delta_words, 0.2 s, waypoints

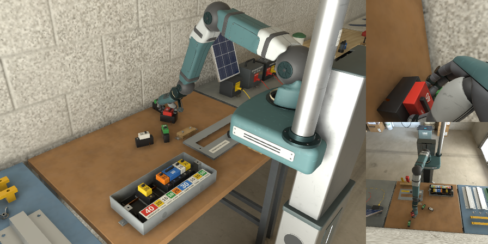R -56 732 1371, 16 86 48, -95 0 32, 47, tips 15 16 124, 21 79 125, 4 78 125. Base. Camera 1588, 1 50 86, 100 -2 0

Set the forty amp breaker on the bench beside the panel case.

R down 1 tipaway 0 close 3t500503500i500496500m500498500 B500500500
